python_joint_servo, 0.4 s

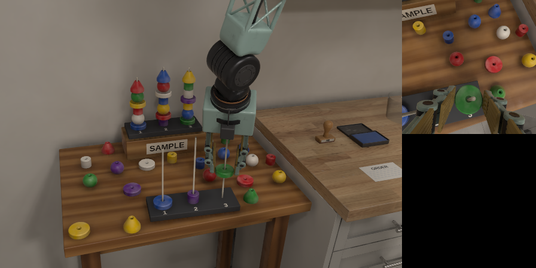R joints -38 43 121 -68 19 127, 649 352 134, 31 -14 -94, -41 -91 0, 52. Torso joints 253. Base. Camera -197 729 720, 83 -30 -47, -31 -95 5
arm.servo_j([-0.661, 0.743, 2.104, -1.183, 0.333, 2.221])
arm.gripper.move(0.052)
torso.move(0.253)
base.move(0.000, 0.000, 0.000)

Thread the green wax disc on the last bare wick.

arm.servo_j([-0.659, 0.858, 2.104, -1.549, 0.303, 2.601])
arm.gripper.move(0.044)
